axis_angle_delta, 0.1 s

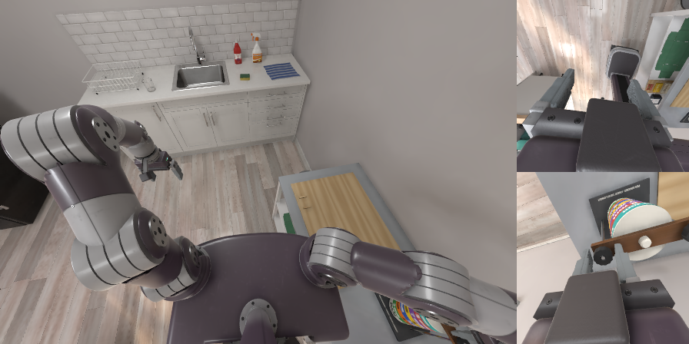R -181 -646 245, 0 0 -100, 100 4 0, 40. L 388 329 432, 0 0 -100, 0 -100 0, 94. Base. Camera 10 -6 1000, 55 -3 -83, -6 -100 0

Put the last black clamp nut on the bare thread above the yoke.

right position: 0.0 0.0 0.0; rotation: -0.03 -0.05 -1.00 6.3; gripper: 4.5
left position: 0.0 0.0 0.0; rotation: -0.92 0.39 0.02 0.1
base: 0.0 0.0 0.0
